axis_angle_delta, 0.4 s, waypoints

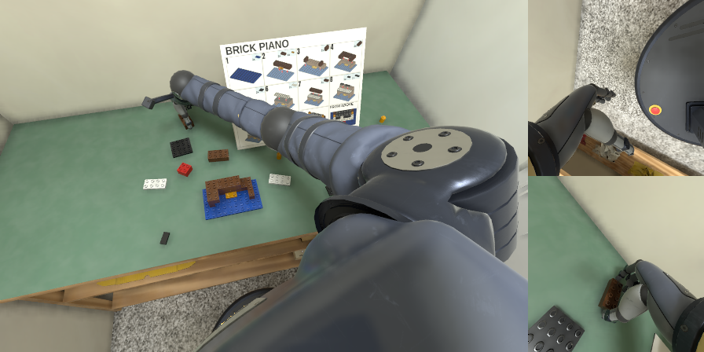R 738 -275 824, 0 0 -100, 98 -20 0, 45, tips 15 6 125, 15 88 126, 6 43 74, -10 40 66, -21 39 59. L 32 271 460, -72 -21 -66, -53 -44 72, 96, tips 15 12 123, 21 -106 124, 4 -106 125, -13 -107 122, -28 -104 102. Base. Head -43 58. Camera 100 -47 1436, 38 -36 -85, -69 -73 0

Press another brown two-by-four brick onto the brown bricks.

right position: 0.0 0.0 -0.1; rotation: -0.19 -0.98 -0.03 0.1; gripper: 2.5; thumb: 0.0 0.7 -0.1; index: 0.0 -0.9 -0.1; middle: 0.0 0.0 0.0; ring: -0.1 0.0 0.0; little: 0.0 0.0 0.0
left position: 0.0 0.0 0.0
base: 0.0 0.0 0.0
